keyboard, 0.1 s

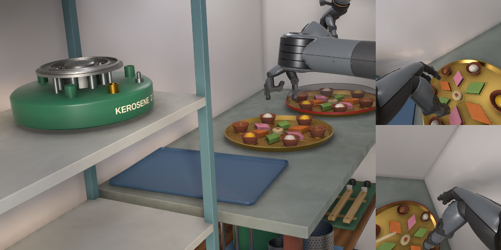R 518 320 2094, 0 100 -2, -19 2 98, 96, tips 17 -13 122, 29 106 123, 6 107 125, -18 107 121. L 270 432 1708, 0 100 1, 97 0 -26, 46, tips 17 -4 124, 27 -89 125, 6 -44 75, -13 -40 67. Base. Camera 568, -2 29 96, 100 7 0

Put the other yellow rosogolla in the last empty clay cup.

L> a16 r2 s17
